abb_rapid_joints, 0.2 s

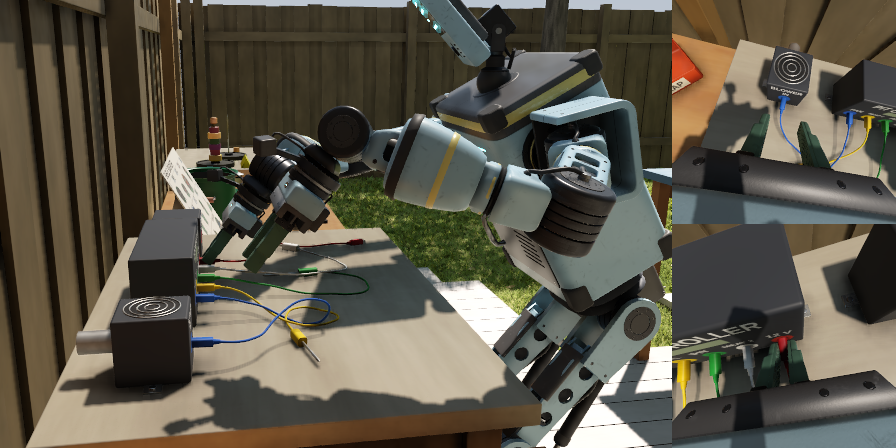R joints 109 -9 -77 48 -139 73 60, 715 68 899, 61 1 -79, -1 -100 -2, 12. L joints 106 64 -59 90 -111 74 23, 648 452 1009, 61 0 -79, 0 -100 -1, 40. Torso joints 372. Base. Camera 688 1340 1281, -17 -95 -25, -99 17 0
T_ROB_R: MoveAbsJ [109.2,-9.3,-76.9,47.9,-138.8,72.7,60.3], vmax, fine, tool0;
T_ROB_R: g_MoveTo 11.8;
T_ROB_L: MoveAbsJ [105.9,63.7,-58.8,89.6,-111.2,73.7,22.6], vmax, fine, tool0;
T_ROB_L: g_MoveTo 39.8;
Set_torso [372.5];
Set_base [0.0,0.0,0.0];

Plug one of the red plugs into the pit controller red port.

T_ROB_R: MoveAbsJ [109.0,-8.8,-77.1,49.2,-139.4,72.9,61.3], vmax, fine, tool0;
T_ROB_R: g_MoveTo 0.3;
T_ROB_L: MoveAbsJ [105.9,63.8,-58.8,89.8,-111.3,73.7,22.7], vmax, fine, tool0;
Set_base [-0.2,0.0,0.0];
